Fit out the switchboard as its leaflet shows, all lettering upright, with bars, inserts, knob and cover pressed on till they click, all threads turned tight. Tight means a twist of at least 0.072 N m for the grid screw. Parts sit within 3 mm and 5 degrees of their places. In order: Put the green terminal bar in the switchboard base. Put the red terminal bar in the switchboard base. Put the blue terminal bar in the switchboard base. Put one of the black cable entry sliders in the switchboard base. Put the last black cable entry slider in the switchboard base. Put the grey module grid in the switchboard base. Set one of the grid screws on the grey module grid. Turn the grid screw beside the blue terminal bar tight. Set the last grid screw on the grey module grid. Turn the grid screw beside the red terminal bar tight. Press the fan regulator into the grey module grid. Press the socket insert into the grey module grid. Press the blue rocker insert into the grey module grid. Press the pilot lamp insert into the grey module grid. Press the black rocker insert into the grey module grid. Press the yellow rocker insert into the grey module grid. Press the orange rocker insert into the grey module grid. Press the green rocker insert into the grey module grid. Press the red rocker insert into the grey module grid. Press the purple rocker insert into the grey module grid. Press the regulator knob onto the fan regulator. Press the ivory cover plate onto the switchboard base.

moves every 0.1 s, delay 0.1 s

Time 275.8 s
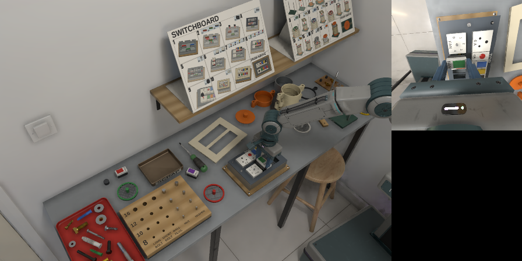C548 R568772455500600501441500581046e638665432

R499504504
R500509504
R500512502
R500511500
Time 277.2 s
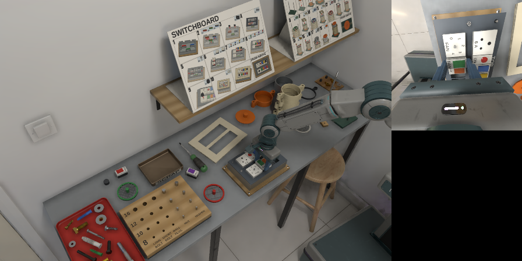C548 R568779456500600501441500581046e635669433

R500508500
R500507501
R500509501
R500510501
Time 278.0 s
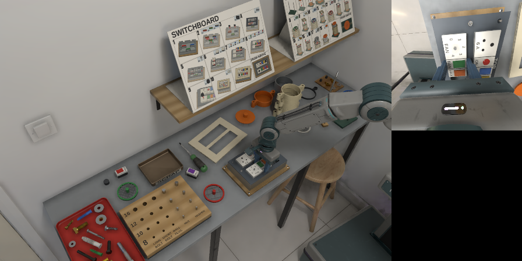C548 R568782456500600501441500581046e634670433

R500500501500500500510
R500500501500500500506
hold
hold
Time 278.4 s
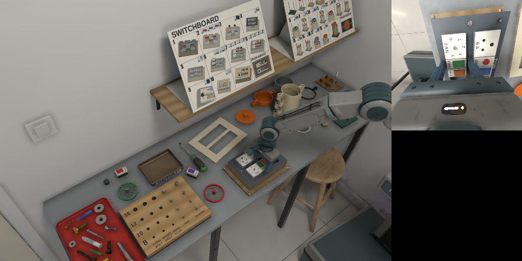C548 R568782457500600501441500581052e635670433

hold
hold
R500493500
R500487501500501500500
R500483506500503500500
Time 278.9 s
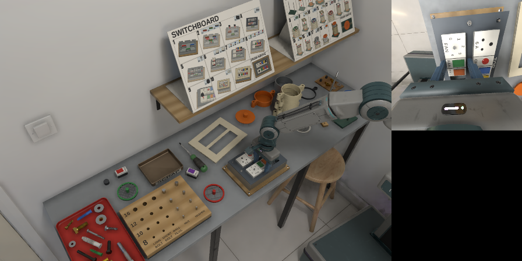C548 R568780457500600501441500581052e635670433

R500485515500508501500
R498485530501515502500
R498485542501522502504
R498485545501523502500
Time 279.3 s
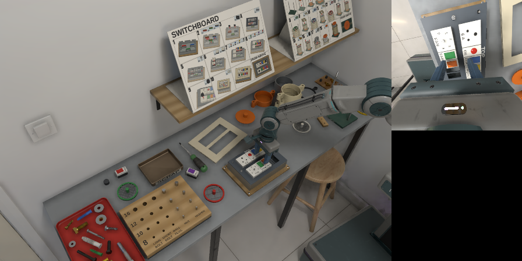C548 R568774465499600502453498588053e637667435

R499485539501521503500
R499490526501514502500
R500497513500508501500
R500502505
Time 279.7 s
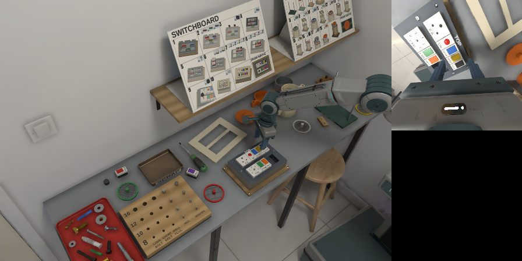C548 R568769478497600503477496597056e638668440

hold
R500500500
hold
hold
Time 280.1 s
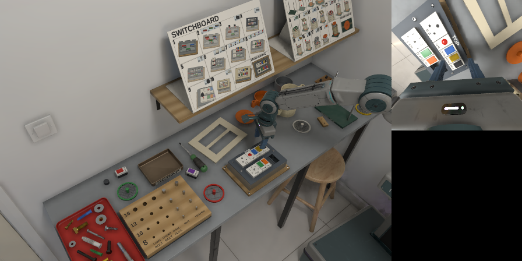C548 R568769479496600503479496598056e638669440

B501500500
B505500500
B512500500
B519500500
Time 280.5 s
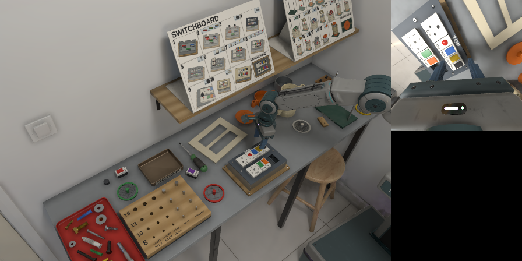C548 R567769479496600503479496598056e637669440

B525500500
B531500500
B538500500
B544500501
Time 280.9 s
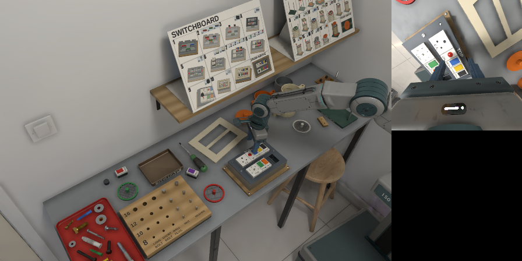C548 R557769474496600503479496598056e629669436

B549500501
B553500500
B558500500
B563500500
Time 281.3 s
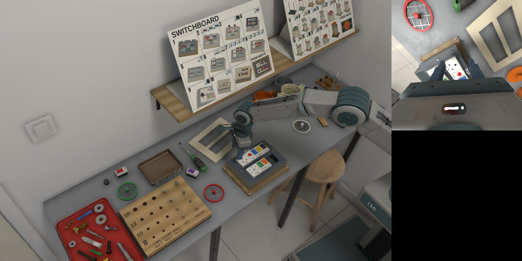C548 R540769464496600503479496598056e612669426

B567500500
B570500500
B573500500
B576500500
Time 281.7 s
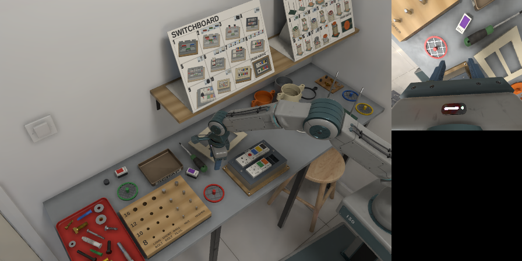C548 R516769451496600503479496598056e589669413

B578500500
B579500499
B579500499
B579500499
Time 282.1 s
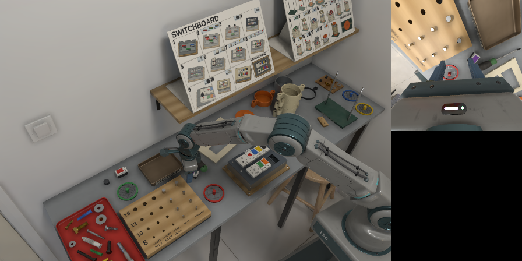C548 R488769435496600503479496598056e562669398

B579500500
B578500500
B577500500
B575500500
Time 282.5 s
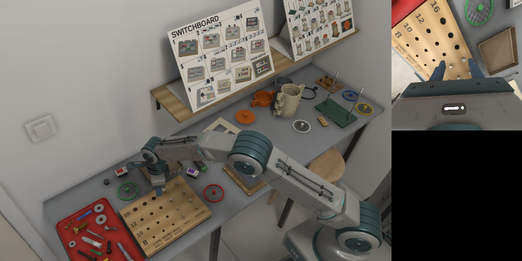C548 R461769420496600503479496598056e534669383

B573500500
B569500500
B565500500
B561500500
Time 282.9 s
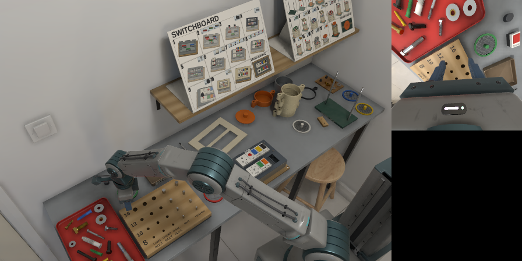C548 R435770406497600503479496598056e508669369

B557500500
B552500499
B547500499
B542500500
